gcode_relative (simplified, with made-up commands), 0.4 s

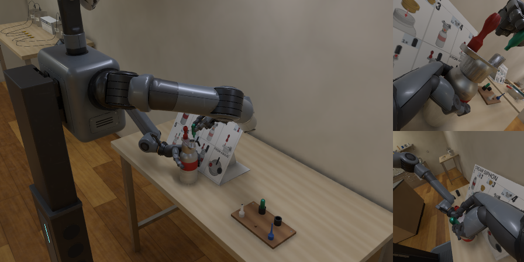R 456 -77 278, -74 31 -59, 50 85 -17, 3, tips 16 32 123, 24 58 125, 6 44 64, -13 42 57. L 446 -45 94, -10 -95 -29, -99 10 0, 65, tips 17 -5 124, 27 -87 125, 6 -86 125, -16 -90 121. Base. Camera -368 -1128 1010, 54 69 -49, 78 -62 -1

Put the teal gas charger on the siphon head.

T1 G91 G1 X-1.1 Y3.7 Z-2.5 A-1.2 B0.7 C0.0 S0.0
T1 M100 (thumb) 1.6 0.8 0.1
T1 M100 (middle) 0.0 0.5 -1.2
T1 M100 (ring) -0.2 1.4 -1.2
T2 G91 G1 X0.0 Y0.0 Z0.0 A0.0 B0.0 C0.0 S49.7
T2 M100 (index) -0.1 -1.1 0.7
T2 M100 (ring) 0.0 0.9 -0.1
